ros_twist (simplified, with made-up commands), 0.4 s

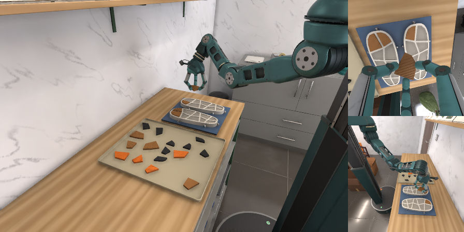R 408 -470 175, -3 -13 -99, -86 -50 9, 42, tips 0 -28 152, 27 16 152, -24 14 152. Base. Camera 416 602 622, 9 -85 -51, -99 -11 1

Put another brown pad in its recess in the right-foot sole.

twist: {linear: {x: 0.042, y: -0.170, z: 0.073}, angular: {x: -0.41, y: -0.20, z: 0.69}}
gripper: {position: 0.027}
thumb: {thumb_x: 0.000, thumb_y: 0.000, thumb_z: 0.000}
index: {index_x: -0.001, index_y: -0.003, index_z: 0.000}
middle: {middle_x: 0.000, middle_y: 0.003, middle_z: 0.000}
cmd_vel: {linear: {x: 0.000, y: 0.000}, angular: {z: 0.000}}
